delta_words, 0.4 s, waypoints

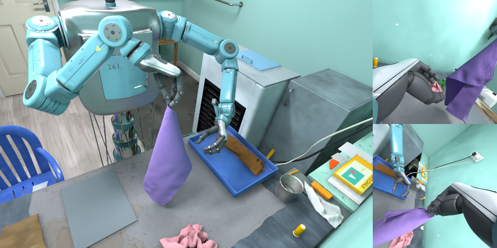R -14 339 504, 18 95 -24, 98 -15 11, 0, tips 15 43 125, 23 49 125, 6 49 126. L 122 587 586, -80 34 -50, -50 9 86, 36, tips 15 -22 124, 21 -72 126, 4 -72 125. Base. Camera 814, 6 64 77, 100 -9 0

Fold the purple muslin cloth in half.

R right 1 up 4 away 5 ccw 12 tipleft 1 open 1t503527489i496482492m498490494 L left 3 down 20 away 1 tipaway 0 close 1t500500500i500500500m500500500 B500500500
